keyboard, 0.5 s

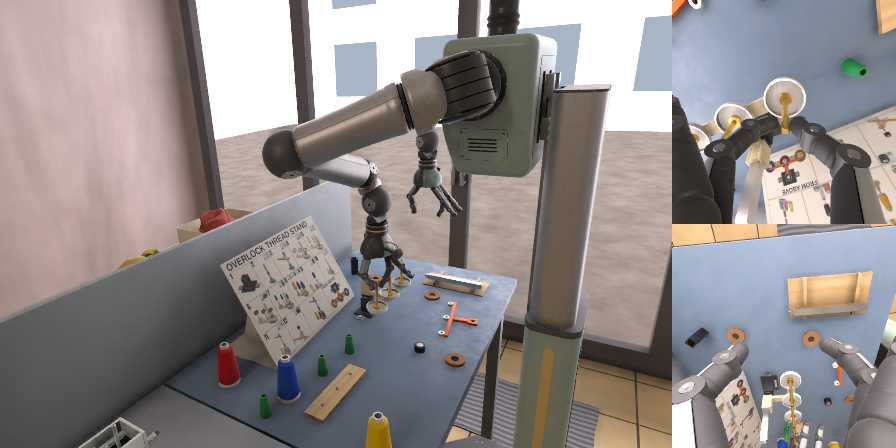R 283 454 1401, 0 100 0, 85 0 -52, 69, tips 0 -44 145, 23 103 129, 0 43 147, -23 100 132. L 86 549 1073, -1 100 1, -88 -1 -48, 10, tips 0 15 145, 23 -98 133, 0 -13 146, -23 -102 129. Base. Camera 701, -2 33 94, 100 5 0

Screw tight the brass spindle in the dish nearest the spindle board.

R> x1 L> f1 e1 x10 thumb 0 -2 -1 middle 0 4 -1
